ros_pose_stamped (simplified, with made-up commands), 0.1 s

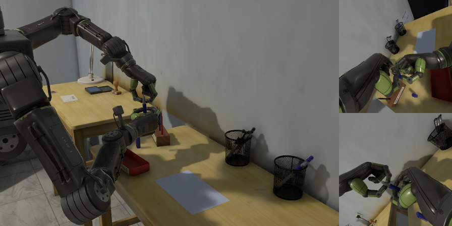R 464 5 162, 39 91 16, 92 -39 0, 2, tips 17 33 107, 19 55 108, 6 45 63, -10 43 56, -22 42 51. L 462 1 181, 2 -9 -100, -65 75 -8, 0, tips 17 -35 106, 19 -56 108, 7 -44 63, -10 -41 57, -22 -41 51. Base. Camera -32 -1092 564, 45 83 -33, 88 -48 -2
right_pose: {position: {x: 0.4640, y: 0.0055, z: 0.1615}, orientation: {x: -0.541, y: -0.358, z: -0.634, w: 0.420}}
right_gripper: {position: 0.0020}
right_thumb: {thumb_x: 0.0169, thumb_y: 0.0332, thumb_z: 0.1072}
right_index: {index_x: 0.0192, index_y: 0.0549, index_z: 0.1084}
right_middle: {middle_x: 0.0064, middle_y: 0.0453, middle_z: 0.0630}
right_ring: {ring_x: -0.0098, ring_y: 0.0428, ring_z: 0.0557}
right_little: {little_x: -0.0218, little_y: 0.0419, little_z: 0.0507}
left_pose: {position: {x: 0.4616, y: 0.0011, z: 0.1806}, orientation: {x: 0.349, y: -0.936, z: 0.047, w: 0.005}}
left_gripper: {position: 0.0001}
left_thumb: {thumb_x: 0.0173, thumb_y: -0.0348, thumb_z: 0.1061}
left_index: {index_x: 0.0187, index_y: -0.0559, index_z: 0.1078}
left_middle: {middle_x: 0.0067, middle_y: -0.0439, middle_z: 0.0633}
left_ring: {ring_x: -0.0098, ring_y: -0.0412, ring_z: 0.0567}
left_little: {little_x: -0.0217, little_y: -0.0415, little_z: 0.0515}
base: {forward: 0.0000, left: 0.0000, turn_left: 0.000}

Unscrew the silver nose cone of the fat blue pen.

right_pose: {position: {x: 0.4662, y: 0.0048, z: 0.1615}, orientation: {x: -0.566, y: -0.317, z: -0.667, w: 0.367}}
right_gripper: {position: 0.0000}
right_thumb: {thumb_x: 0.0170, thumb_y: 0.0402, thumb_z: 0.1043}
right_index: {index_x: 0.0211, index_y: 0.0446, index_z: 0.1005}
right_middle: {middle_x: 0.0064, middle_y: 0.0453, middle_z: 0.0631}
right_ring: {ring_x: -0.0101, ring_y: 0.0433, ring_z: 0.0559}
right_little: {little_x: -0.0214, little_y: 0.0420, little_z: 0.0507}
left_pose: {position: {x: 0.4622, y: 0.0027, z: 0.1796}, orientation: {x: 0.495, y: -0.868, z: 0.041, w: 0.004}}
left_gripper: {position: 0.0000}
left_thumb: {thumb_x: 0.0185, thumb_y: -0.0417, thumb_z: 0.1036}
left_index: {index_x: 0.0200, index_y: -0.0492, index_z: 0.1044}
left_middle: {middle_x: 0.0067, middle_y: -0.0449, middle_z: 0.0627}
left_ring: {ring_x: -0.0098, ring_y: -0.0413, ring_z: 0.0563}
left_little: {little_x: -0.0213, little_y: -0.0415, little_z: 0.0514}
base: {forward: -0.0001, left: 0.0002, turn_left: 0.000}
